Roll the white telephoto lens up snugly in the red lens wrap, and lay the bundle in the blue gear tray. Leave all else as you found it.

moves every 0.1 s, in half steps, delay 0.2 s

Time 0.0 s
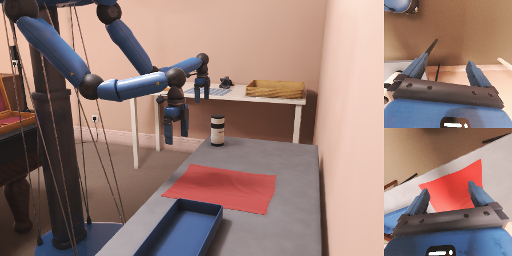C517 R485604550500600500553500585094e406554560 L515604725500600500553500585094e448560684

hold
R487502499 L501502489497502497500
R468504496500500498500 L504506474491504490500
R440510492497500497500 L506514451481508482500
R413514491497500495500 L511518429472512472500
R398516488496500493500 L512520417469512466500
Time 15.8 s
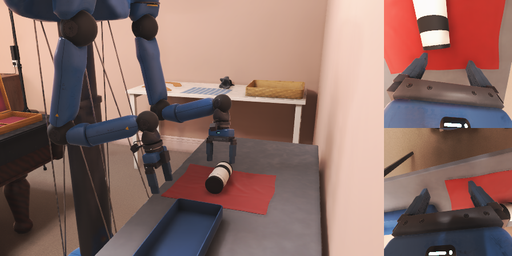C517 R473634513519598493537500593094e384588532 L526630562501597477428517567094e461591620

L465498542510552467500
L459500535511554470500
L454502530515556478500
L448504521519558485500
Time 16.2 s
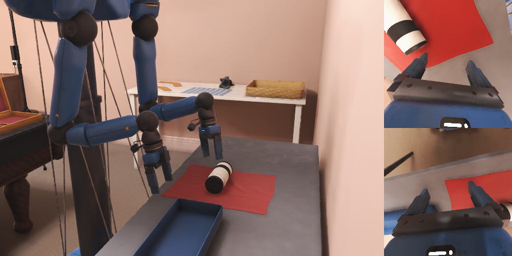C517 R473634513519598493537500593094e384588532 L519630571515597480460524588094e450592627

L444506514520558489500
L441508511523558492500
L442508508521556493500
L452508506517544496500
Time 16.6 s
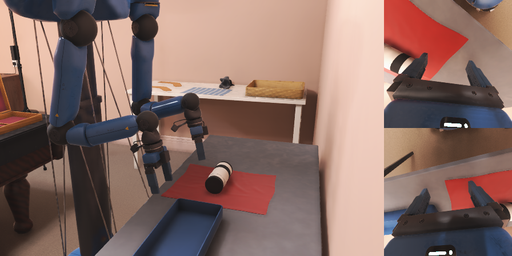C517 R473634513519598493537500593094e384588532 L506631575519597488510511599094e439591638

L466506502512530497500
L484502500506516499500
L494500500502506500500
hold
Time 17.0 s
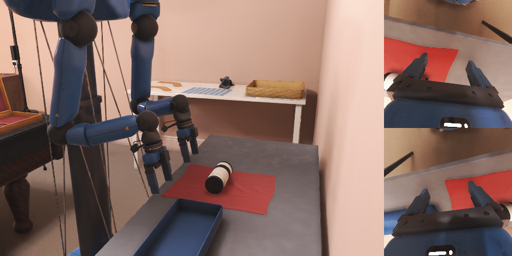C517 R473634513519598493537500593094e384588532 L498633576520598492534501594094e438590642

hold
hold
R500506506504500509460 L497510505505500511460
R499514511507498521460 L494520510509500520460
R499520511509498527460 L494522510511500526460
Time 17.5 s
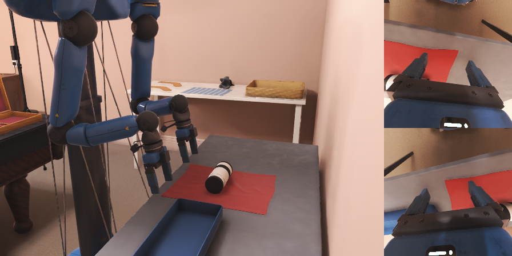C517 R473634513519598493537500593094e384588532 L498633576520598492535501594094e438590642

R499520511510498524460 L492522510508500525460
R500516508506498515473 L496518507506500515500
R499514504501500506500 L497516505
R499512502 L496514501500500502500
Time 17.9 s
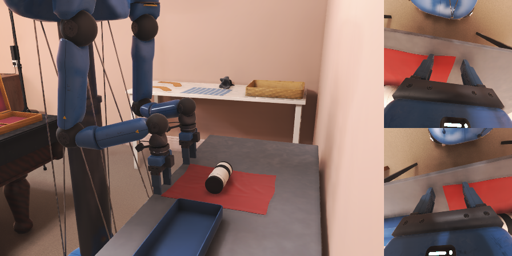C517 R473638516501600500536500593054e395591530 L497638579501600499535500594052e441591636

R498514500 L496514501
R500514500 L500514500
R502514500 L502514500
L502508500
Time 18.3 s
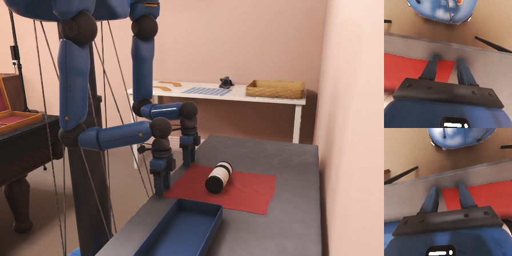C517 R473641516500600500536500593048e395591530 L496641579500600500535500594048e441591636

hold
hold
R500504500500500502460 L500506500502500500460
R500504502500500502460 L500504498502500500460
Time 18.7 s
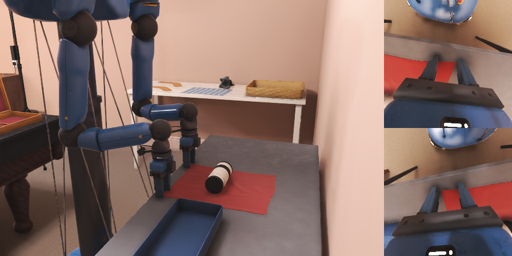C517 R473642516501600500536500593048e395591530 L496642579500600499535501593048e441591636

R501504504500500500460 L499504496502500500460
R501504504 L499506496500500500460
R501504504
R500504502499500502461 L499504502502500501500
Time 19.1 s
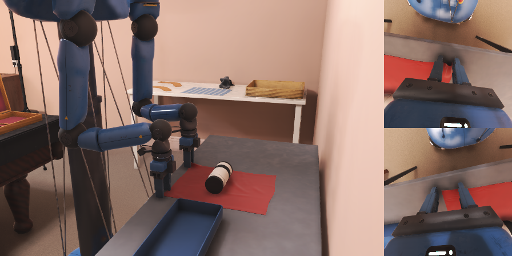C517 R474642517501600501536499593039e395591530 L496642578500600499536501593012e441591636

R498504500
R498504500 L499506502
hold
hold
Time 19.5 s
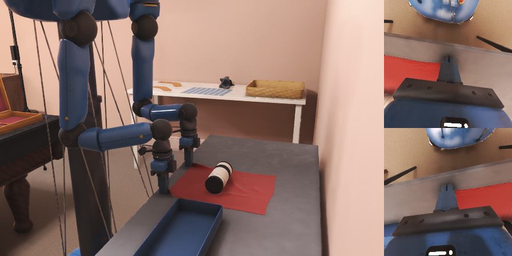C517 R474642518501600501535499594002e395591530 L496642577500600499536501593003e442592636

R513484493494500493500 L514486497500500492500
R528462487490500484500 L531462490496498483500
R545438481487502474500 L550440484493498473500
R560426477486502468500 L563428480492500467500
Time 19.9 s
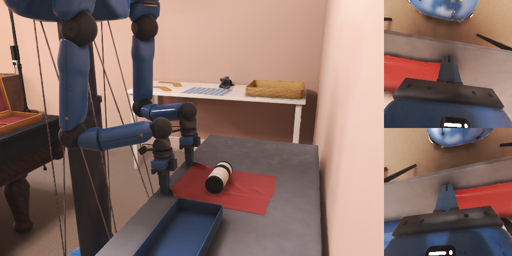C517 R477638517506600498535500594002e395591530 L499638576506600497536500593003e442592636

R571430472490500476500 L572430476494500475500
R579440468495500487500 L580440472497498486500
R586450464497502495500 L589452470498498492500
R588462466497500497500 L589462470
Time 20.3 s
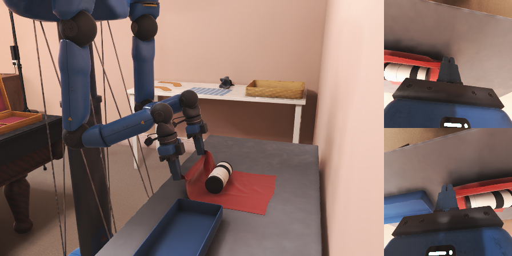C517 R491624511523597491535500594002e403592528 L514624570523597492535499594003e448592630

R583478467499500502500 L583478471502500501500
R573494470502502510500 L576496473504500509500
R564512474506502517500 L565514478506500515500
R552528479507500521500 L553526483507498521500
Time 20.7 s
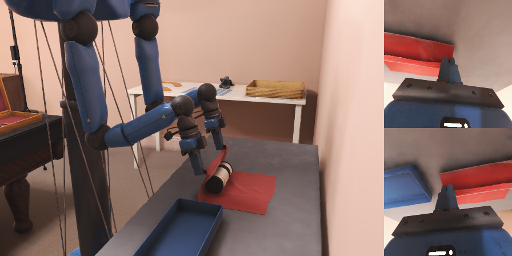C517 R509619504521597492536500593002e424591524 L532619563521598493536499593003e463591616

R537536485508500523500 L540536488510498522500
R522534488507500521500 L523536494509500520500
R509520494503500514500 L510522500505500513500
L500506502
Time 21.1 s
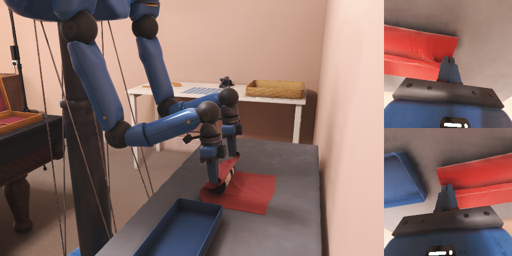C517 R518626501505600498535500594002e440587520 L541626560505600499536499593003e476586608

R496500499
hold
hold
R500496498498502500540 L500498502502500501519
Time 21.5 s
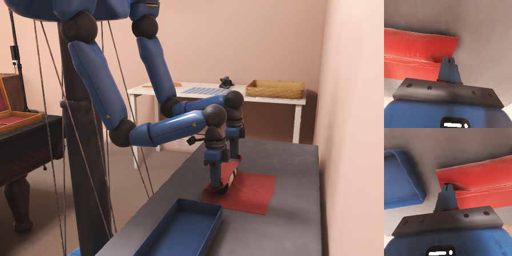C517 R518626501503600498535500594002e441586520 L541626560503600499536500593003e477586607

R500492498498502500540 L499494502
R498490499500500500540 L499492502
R496488499500500500540 L497490505500498498500
R496486501496500493540 L497480505498498492500
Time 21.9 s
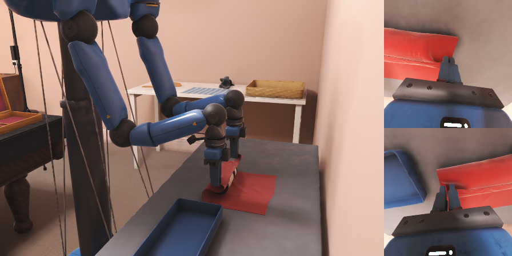C517 R518625501503600498535501594024e441586520 L541625560503600500536499593012e477585607

R500484502493500481540 L499474511495502487500
R502478508487502466540 L501470537493510481500
R504472516482502453540 L502470565494516477500
R505476530479500448536 L502476584496520476500
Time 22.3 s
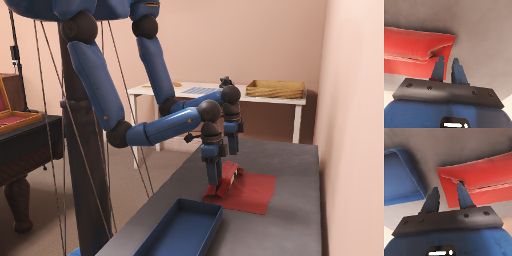C517 R519621501517598493536501593058e434589522 L542620564512599496538499592022e473588611

R510484541478500446500 L503484586497522478500
R516492550480500443500 L501490572498518484500
R520496555480500443500 L502494551501512487500
R518498557478500444500 L502498524
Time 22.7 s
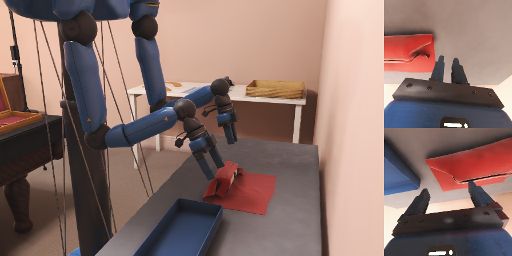C517 R521618509554581478537501593094e413592527 L542616582526596490551495586022e462591621

R516498558478498446500
R513498554481498449500 L501500498500500500500
R512496549482498451500
R511500543486498458500 L500498500
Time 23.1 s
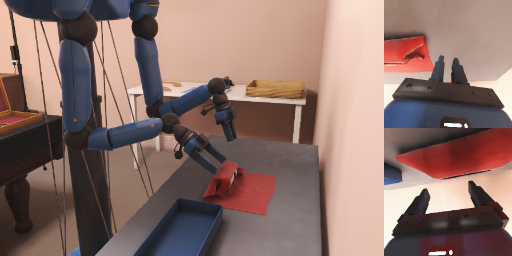C517 R524617521581549467537501593094e399592525 L542616585529595490553493585022e459592623

R511502534490498469500
R512510522493500481500 L500500500
R513522511
R509522504500500498500
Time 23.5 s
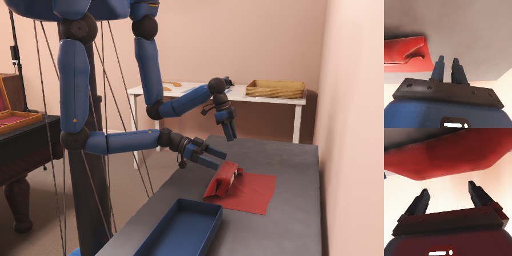C517 R527618529590525464537501593094e399592524 L542616585529595490553493585022e459592623

hold
hold
hold
hold
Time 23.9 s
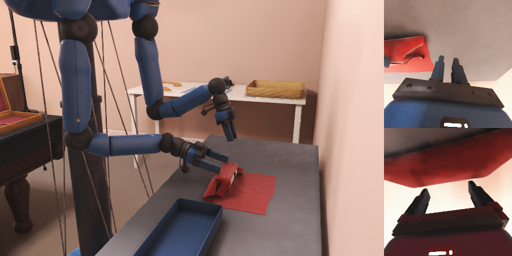C517 R528621530590524464537501593094e401592524 L542616585529595490553493585022e459592623

R500502500
R502510500
R502514500
R502510500
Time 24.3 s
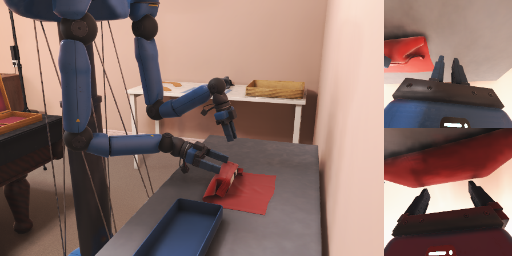C517 R528622530590524464537501593094e401592524 L542616585529595490553493585022e459592623

R500508498
hold
R503508497
R520510491
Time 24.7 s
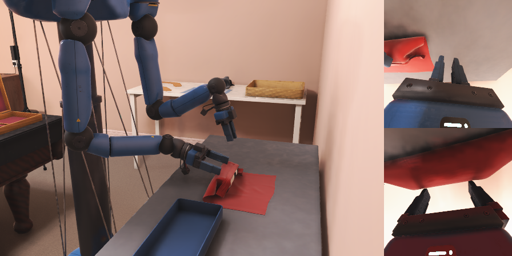C517 R528622530591523465536500593094e402592524 L542616585529595490553493585022e459592623

R537512485
R549516480
R552516477
R554516476
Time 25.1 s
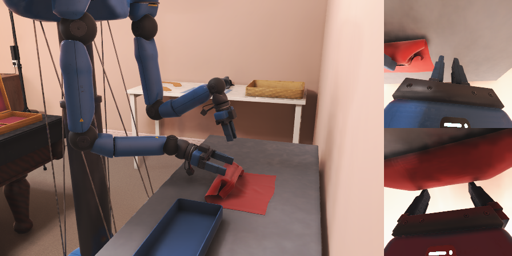C517 R536622527591523464536500593094e407592527 L542616585529595490553493585022e459592623

R554514476
R552514477
R550512477
R546512478
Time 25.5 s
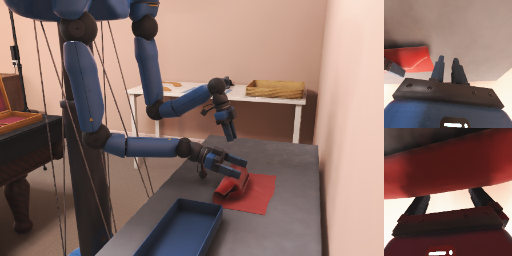C517 R548623522591523465536500593094e418592529 L542616585529595490553493585022e459592623

R537510483
R518508489
hold
R498504499
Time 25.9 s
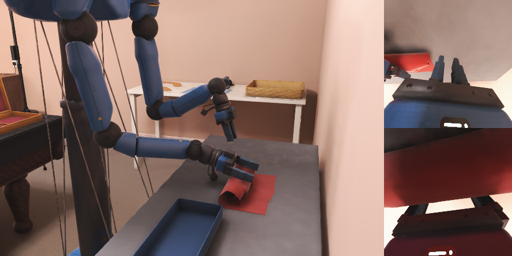C517 R555625519590524464536501593094e425591529 L542616585529595490553493585022e459592623

hold
hold
R490486502
R475474508
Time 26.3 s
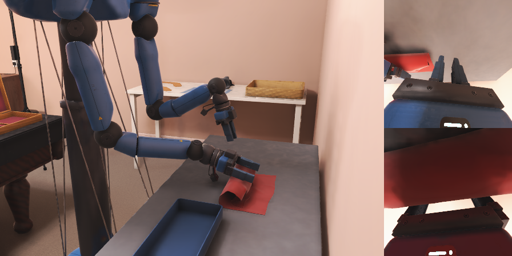C517 R556625519590524464536501593094e426591529 L542616585529595490553493585022e459592623

R454472515
R440480523501498498500
R446494522
R460504514
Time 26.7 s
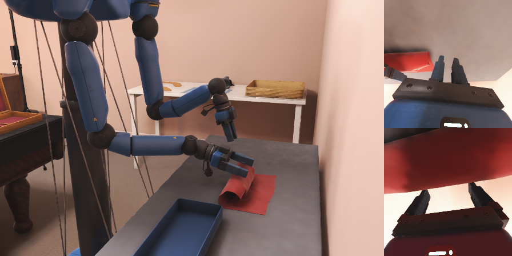C517 R547620522590524465536500593094e416592528 L542616585529595490553493585022e459592623

R481506507
hold
hold
hold
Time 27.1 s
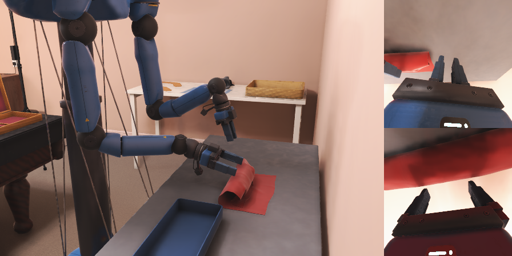C517 R541620524591524465536500593094e411592528 L542616585529595490553493585022e459592623

R498500500
R498508500
R500514502
R500508502
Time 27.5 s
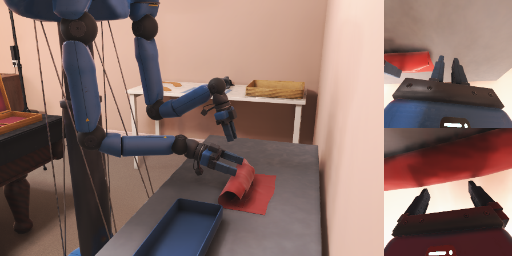C517 R541621524591524465536500593094e411592528 L542616585529595490553493585022e459592623

hold
R500506500
R503508497
R520510491
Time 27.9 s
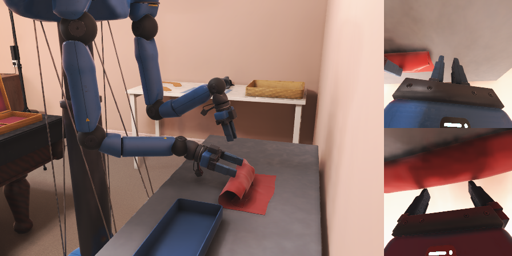C517 R541622525591523465536500593094e412592528 L542616585529595490553493585022e459592623

R539512484
R553516481501500504500
R556518478
R558516475
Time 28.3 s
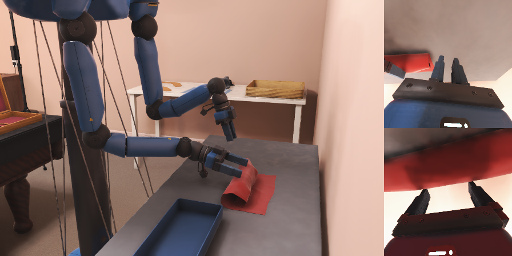C517 R549622522591523465536500593094e419592529 L542616585529595490553493585022e459592623

R556516476
R556516476
R554514476
R550514477
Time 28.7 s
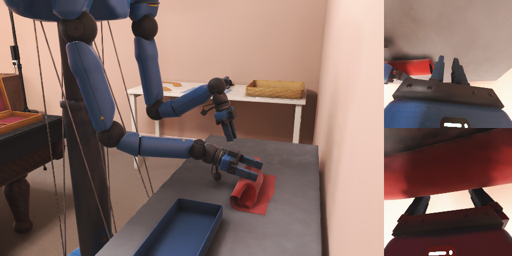C517 R560623518591523466535500594094e428590530 L542616585529595490553493585022e459592623

R541510482
R522508488
R505504495
hold
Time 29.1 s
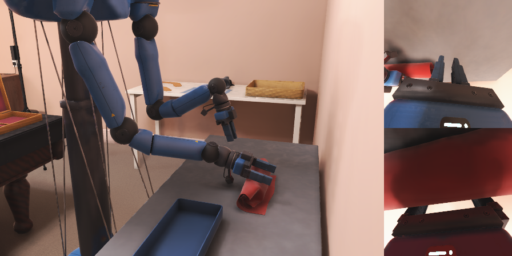C517 R570625514591524465536500593094e440587529 L542616585529595490553493585022e459592623

hold
hold
R488486503
R473472509
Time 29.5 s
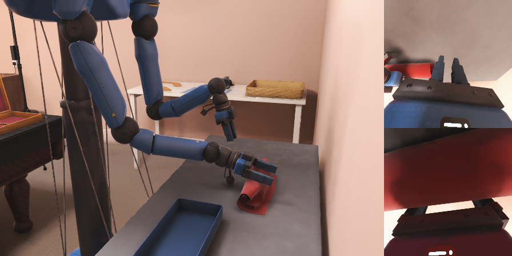C517 R570625514591524465536500593094e441587529 L542616585529595490553493585022e459592623

R452470516
R437480520
R443494518500500498500
R460504514
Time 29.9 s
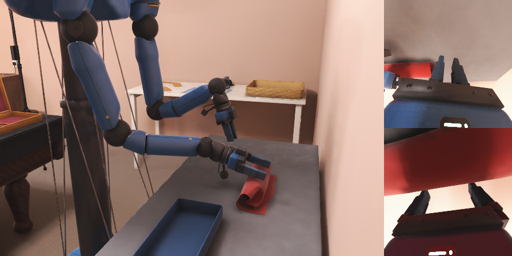C517 R561620517591525466536500593094e429590529 L542616585529595490553493585022e459592623

R479506507
hold
hold
hold
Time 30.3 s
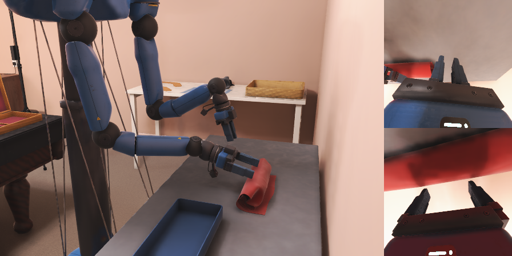C517 R555621519591524466536500593094e424591529 L542616585529595490553493585022e459592623

R500500500
R500508502
R500512502
R500508502
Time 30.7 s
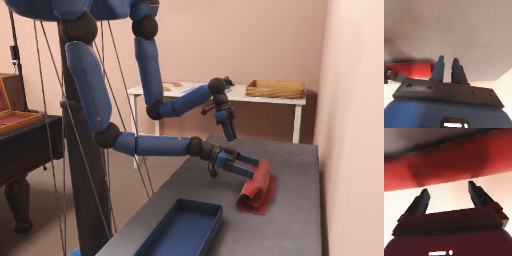C517 R555621519591524465536500593094e424591529 L542616585529595490553493585022e459592623

R500506502
R500508500
R503510497
R518510491
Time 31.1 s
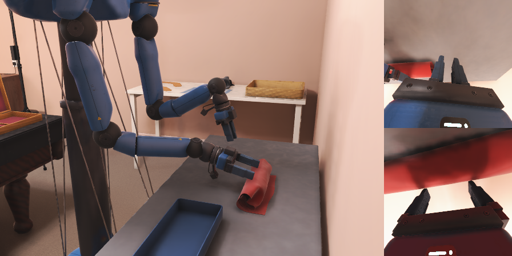C517 R555622519591523465536500593094e425591529 L542616585529595490553493585022e459592623

R537512485
R551516481
R554518478
R556518478
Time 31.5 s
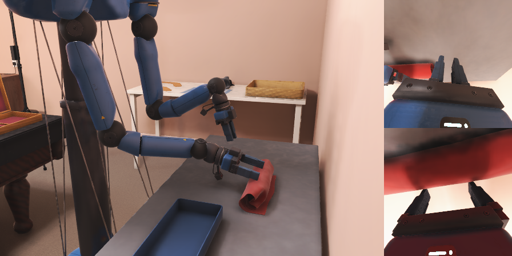C517 R563622517591522465536500593094e432589530 L542616585529595490553493585022e459592623

R554516478
R546514478
R539514482
R522512488
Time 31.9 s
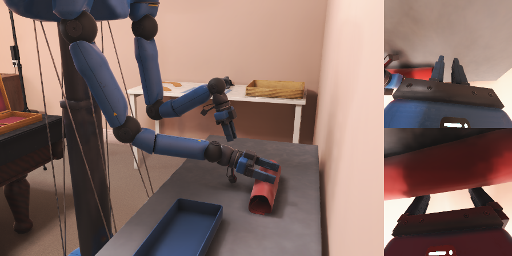C517 R573623513591523465535500594094e442586529 L542616585529595490553493585022e459592623

hold
hold
hold
hold
